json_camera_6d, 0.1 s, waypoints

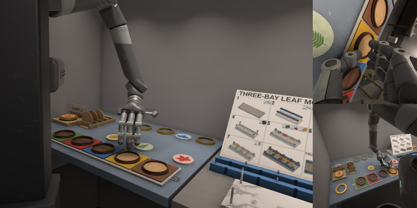R -102 143 828, -4 80 -60, 5 -60 -80, 13, tips 0 -19 175, 30 17 178, 0 17 178, -30 18 178. Base. Camera 358, 7 -98 -19
{"arm": {"position": [-0.102, 0.143, 0.828], "rotation": [0.998, 0.067, 0.017, 0.054, -0.602, -0.797], "gripper": 0.013, "thumb": [0.000, -0.019, 0.175], "index": [0.030, 0.017, 0.178], "middle": [0.000, 0.017, 0.178], "ring": [-0.030, 0.018, 0.178]}, "base": [0.000, 0.000, 0.000]}

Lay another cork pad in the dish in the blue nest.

{"arm": {"position": [-0.101, 0.144, 0.820], "rotation": [0.997, 0.073, 0.017, 0.058, -0.613, -0.788], "gripper": 0.013, "thumb": [0.000, -0.020, 0.176], "index": [0.030, 0.017, 0.178], "middle": [0.000, 0.017, 0.178], "ring": [-0.030, 0.018, 0.178]}, "base": [0.000, 0.000, 0.000]}
